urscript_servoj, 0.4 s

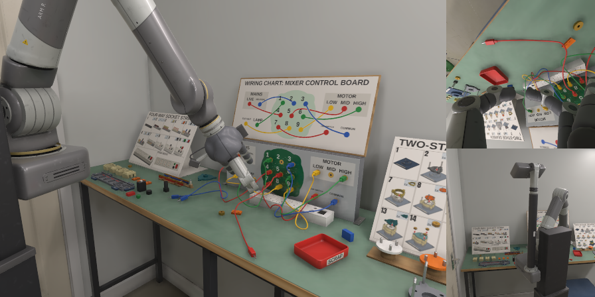R joints 87 22 23 130 31 -4 -127, 304 -491 154, 30 -45 -84, 87 49 5, 17, tips 0 -21 158, 30 125 157, 0 19 160, -30 124 157. Torso joints 823. Base. Camera -404 -715 416, 90 39 -22, 39 -92 -1
servoj([1.5240, 0.3801, 0.4019, 2.2735, 0.5469, -0.0694, -2.2100])
rq_move(227)
set_thumb([0.000, -0.021, 0.158])
set_index([0.030, 0.125, 0.157])
set_middle([0.000, 0.019, 0.160])
set_ring([-0.030, 0.124, 0.157])
set_torso([0.823])
set_base([0.000, 0.000, 0.0000])

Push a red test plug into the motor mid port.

servoj([1.1154, 0.3372, 0.0275, 2.2842, 1.0837, -0.1133, -2.3732])
set_index([0.030, 0.124, 0.157])
set_middle([0.000, 0.020, 0.160])
set_base([0.000, 0.000, 0.0003])
